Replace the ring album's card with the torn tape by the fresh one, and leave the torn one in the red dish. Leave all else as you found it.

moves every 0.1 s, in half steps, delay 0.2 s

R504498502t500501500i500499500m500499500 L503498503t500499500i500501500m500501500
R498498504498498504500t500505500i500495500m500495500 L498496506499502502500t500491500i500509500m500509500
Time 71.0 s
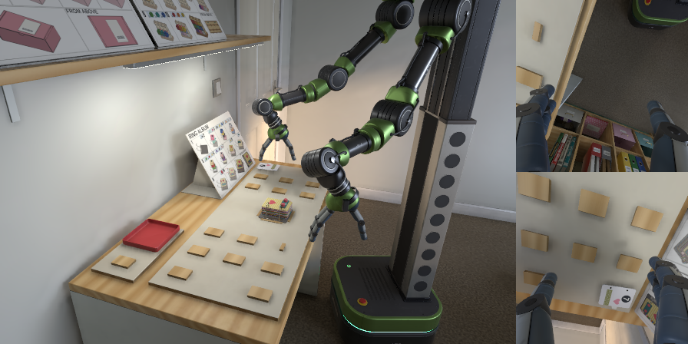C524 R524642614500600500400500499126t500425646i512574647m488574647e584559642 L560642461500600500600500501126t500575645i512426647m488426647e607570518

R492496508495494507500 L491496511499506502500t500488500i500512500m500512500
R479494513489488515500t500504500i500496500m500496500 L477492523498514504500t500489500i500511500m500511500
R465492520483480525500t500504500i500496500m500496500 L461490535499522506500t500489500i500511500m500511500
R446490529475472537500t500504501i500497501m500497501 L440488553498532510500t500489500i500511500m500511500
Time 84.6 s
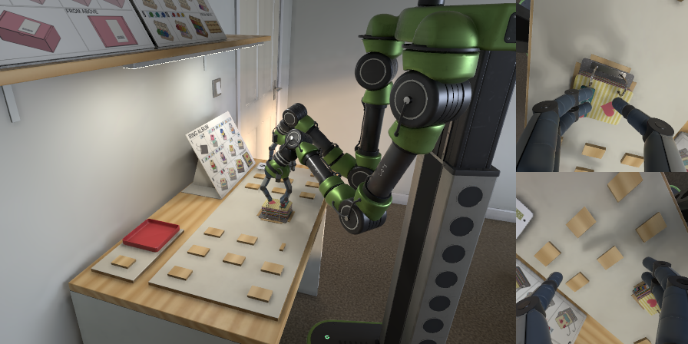C524 R526641593500600500561500420114t500434645i512565647m488565647e601632544 L519653537500600500400500509028t500523646i512478647m488478647e576626463

L491494467
L489494468
L489498468
L492500469
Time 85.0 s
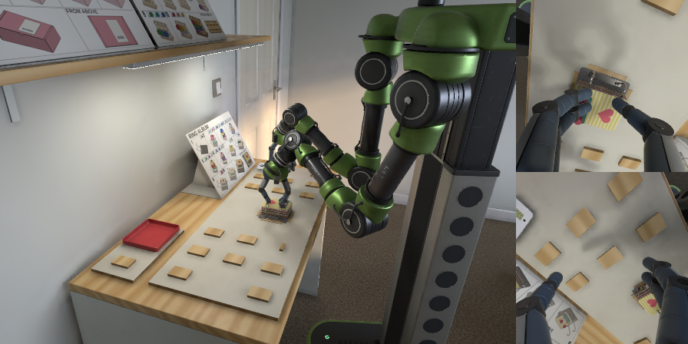C524 R526641593500600500561500420114t500434645i512565647m488565647e601632544 L518652532500600501400500509028t500523646i512478647m488478647e577627460

L492502469
L492504471
L493506473
hold
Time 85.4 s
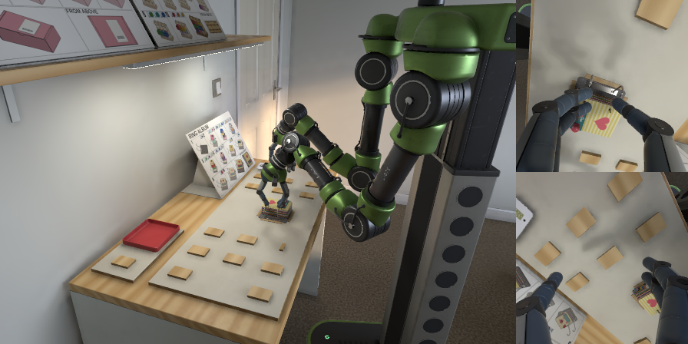C524 R526641593500600500561500420114t500434645i512565647m488565647e601632544 L516652527500600500400500509028t500523646i512478647m488478647e578628457

hold
hold
hold
L501490498t500504500i500496500m500496500
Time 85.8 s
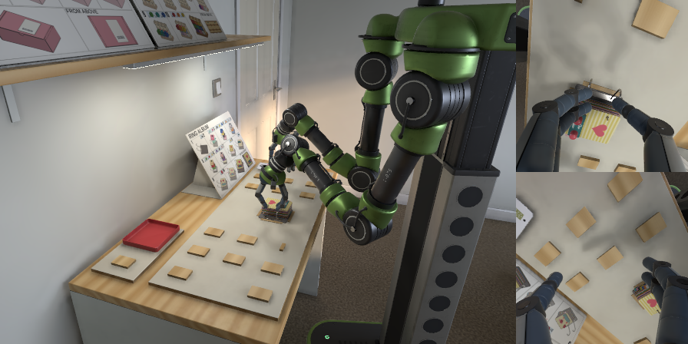C524 R526641593500600500561500420114t500434645i512565647m488565647e601632544 L515653524500600500400500510028t500523646i512478647m488478647e578628456

L502482499t500512500i500488500m500488500
L504470505t500520500i500480500m500480500
L506466513500502500500t500524500i500475500m500475500
L511474526500510500500t500526499i500473499m500473499
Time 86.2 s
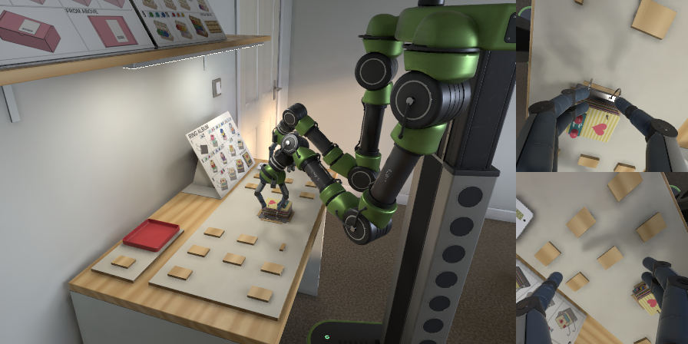C524 R526641593500600500561500420114t500434645i512565647m488565647e601632544 L515651524500600500400500509049t500534646i512467647m488468647e578628457

L517488539500518500500t500524499i500475499m500475499
L520500550500524500500t500516500i500484499
L521506554501526502500t500508500
L523510554500524500500
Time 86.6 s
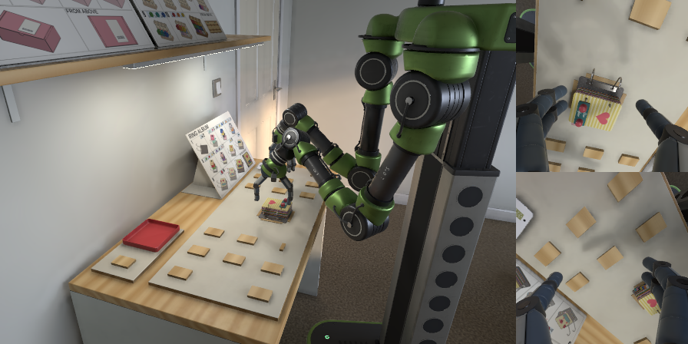C524 R526641593500600500561500420114t500434645i512565647m488565647e601632544 L517648530500600500401500517109t500564645i512437647m488438647e576627460

L523510552500522500500
L518508543500518500500
L515506531502514499500
L509504518
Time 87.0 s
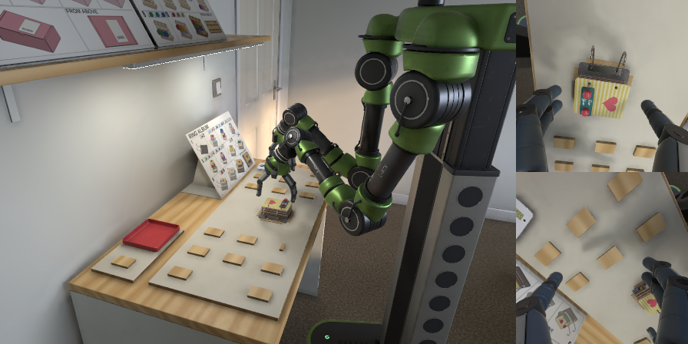C524 R526641593500600500561500420114t500434645i512565647m488565647e601632544 L520650539500600499404500530114t500566646i512435647m488435647e576626464

hold
L502500501501502502500
L502498499
hold
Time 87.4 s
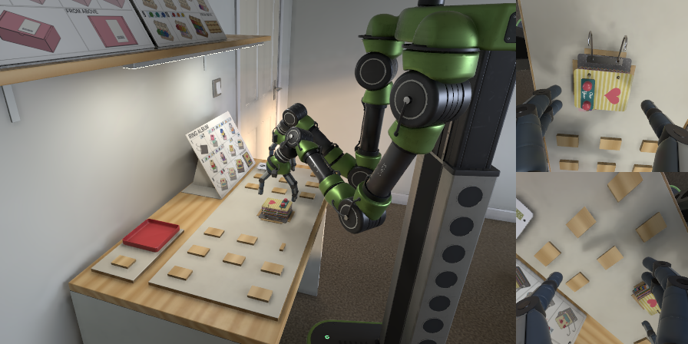C524 R526641593500600500561500420114t500434645i512565647m488565647e601632544 L521651542500600500406500533114t500566646i512435647m488435647e576626465

L501498498500500500500
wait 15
L501506498
L501516498
L501534498
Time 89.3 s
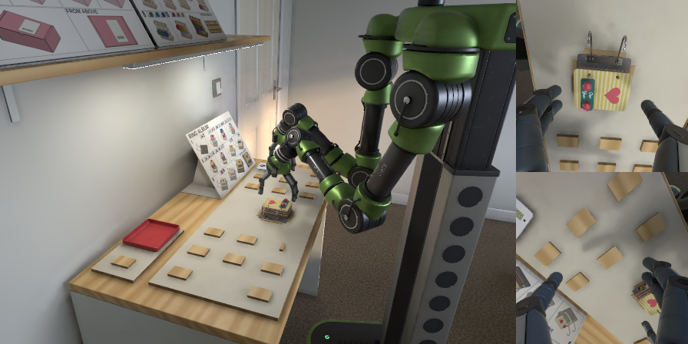C524 R526641593500600500561500420114t500434645i512565647m488565647e601632544 L521651541500600500406500533114t500566646i512435647m488435647e576626465

L502546499499500498500
L502554499
L503554497
L503544497
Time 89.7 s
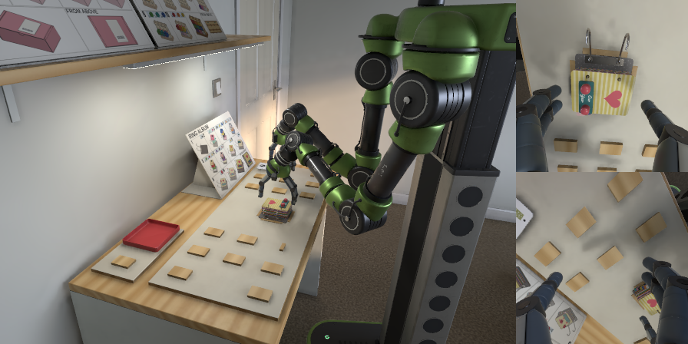C524 R526641593500600500561500420114t500434645i512565647m488565647e601632544 L521656542501600500406501533114t500566646i512435647m488435647e577626463

L503532497
L502518499
hold
hold
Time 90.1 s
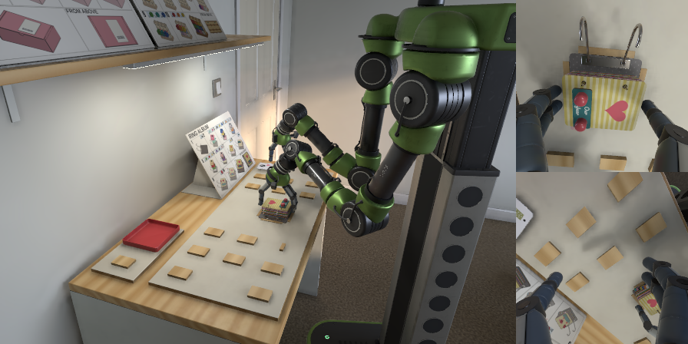C524 R526641593500600500561500420114t500434645i512565647m488565647e601632544 L521663541501600499406501533114t500566646i512435647m488435647e578627462

hold
L501498498
hold
Lt500495500i500505500m500505500
hold
Lt500495500i500505500m500505500
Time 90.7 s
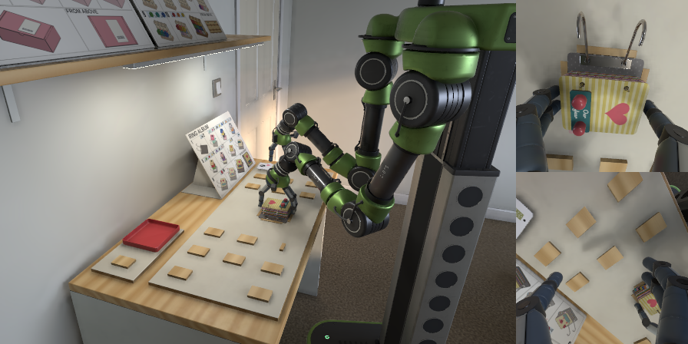C524 R526641593500600500561500420114t500434645i512565647m488565647e601632544 L521664542501600500406501533111t500565646i512436647m488436647e578627462

Lt500495500i500505500m500505500
Lt500495500i500505500m500505500
Lt500498500i500505500m500505500
Li500501500m500501500
Lt500495501i500504501m500503501
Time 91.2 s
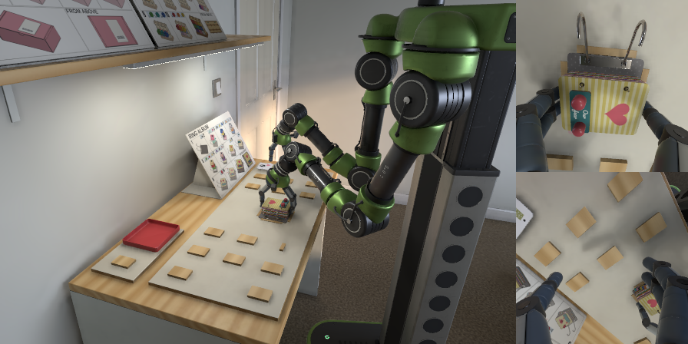C524 R526641593500600500561500420114t500434645i512565647m488565647e601632544 L521664542501600500406501533098t500558646i512443647m488443647e578627462

Lt500494501i500503501
Li500504501m500504501
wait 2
L501492498
L501486498
L501480498
L502480499
L502484499
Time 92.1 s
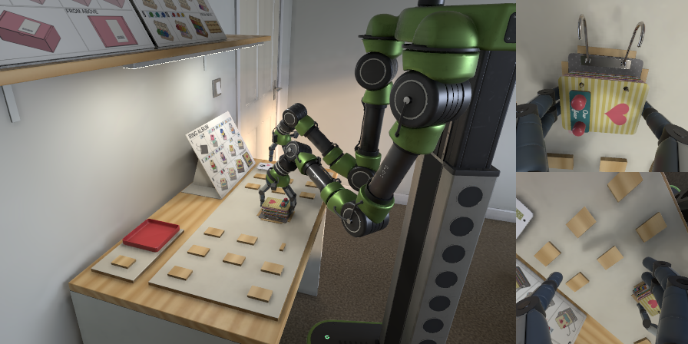C524 R526641593500600500561500420114t500434645i512565647m488565647e601632544 L521663541501600500406501533098t500558646i512443647m488443647e577627462

hold
L501494498
hold
hold
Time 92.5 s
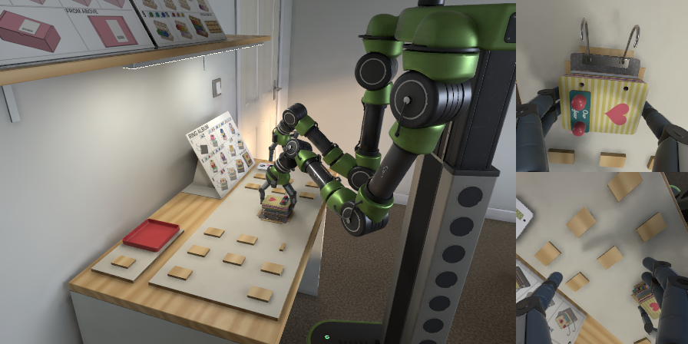C524 R526641593500600500561500420114t500434645i512565647m488565647e601632544 L521661542501600500406501533098t500558646i512443647m488443647e577626463

hold
L501488498t500491501i500507501m500507501
L501476498t500490501i500508501m500508501
L502460499t500490501
L501452498
L503452487
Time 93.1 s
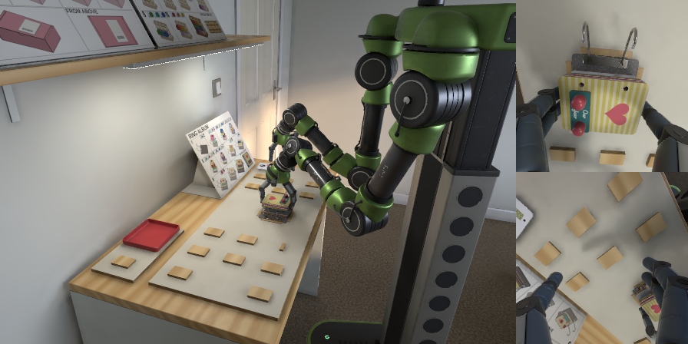C524 R526641593500600500561500420114t500434645i512565647m488565647e601632544 L521659541501600500406501533097t500558646i512443647m488443647e577626463

L500458471
R501500489500498500500 L499472444
R500502477500494500500 L498484418
R497506457500486500500 L499492390
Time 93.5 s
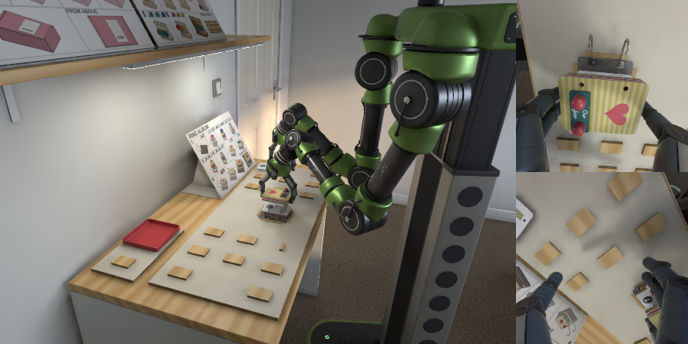C524 R526641593500600500561500421114t500434645i512565647m488565647e601632544 L521651538501600500406501533097t500558646i512443647m488443647e577626462

R496508439500480500500 L498496372
R491514415500472500500 L497498362
R490518395500466500500 L497498360
R488520379500462500500 L496498358501500502500
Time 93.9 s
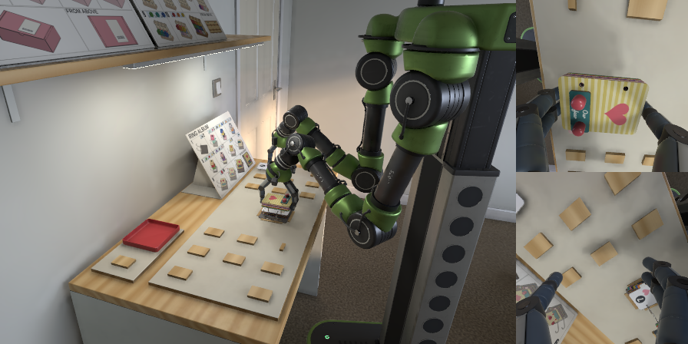C524 R525642584500600500568500427114t500434645i512565647m488565647e605632542 L520650519501600500406501533097t500558646i512443647m488443647e582630449

R485522371498460501500 L497498362
R486522367498458501500 L498498372
R485524369499458502500 L499498390
R488522379498460501500 L498498418
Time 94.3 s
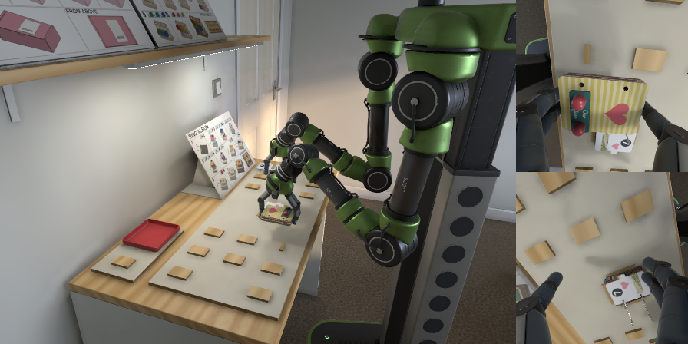C524 R523646564501600501582500443114t500434645i512565647m488565647e613631543 L520650497500600501406500533097t500558646i512443647m488443647e591632436

R489522393498464501500 L499498442
R491524415498472501500 L501498466
R493530438498478501500
R498532461
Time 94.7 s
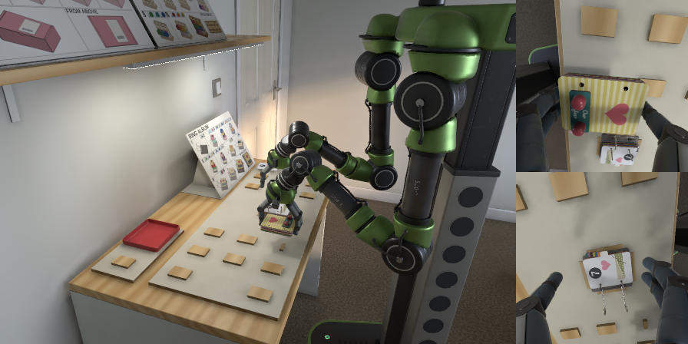C524 R521649548500600501592500460114t500434645i512565647m488565647e615630546 L519650486500600501406500533097t500558646i512443647m488443647e596632432

R501530479
R502522491
hold
hold
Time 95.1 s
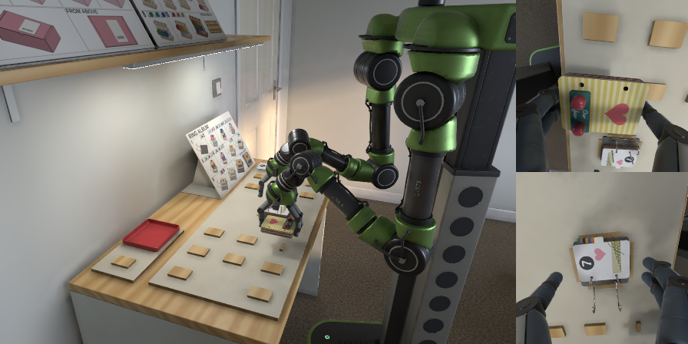C524 R521655541500600501594500467114t500434645i512565647m488565647e617630548 L520650485500600500406500533097t500558646i512443647m488443647e597632431

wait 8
L501500502
R501498502
hold
hold
